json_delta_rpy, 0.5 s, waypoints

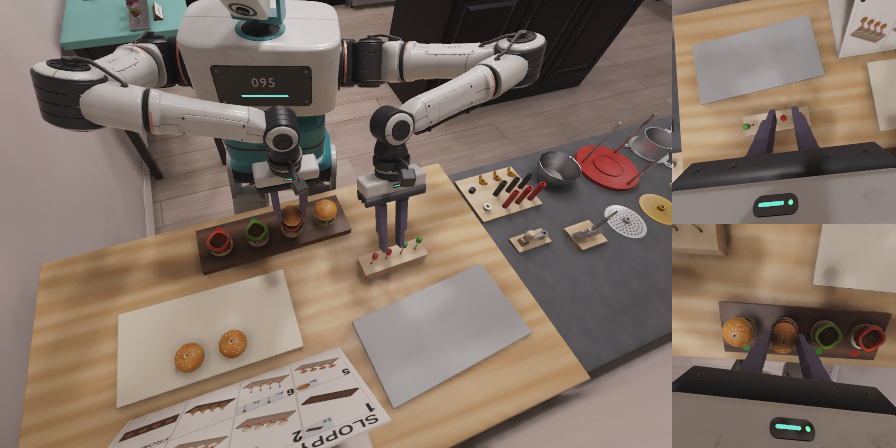R 323 45 87, 0 0 -100, 20 -98 0, 47. L 434 267 121, 42 11 -90, 27 -96 0, 29. Base. Camera 774 89 736, -54 8 -84, 7 100 5

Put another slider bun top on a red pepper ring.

{"right": {"position": {"x": 0.0, "y": 0.2, "z": -15.1}, "rotation": {"roll": -0.4, "pitch": 0.3, "yaw": 0.0}, "grip": 0.35}, "left": {"position": {"x": 0.1, "y": 0.1, "z": 0.0}}}
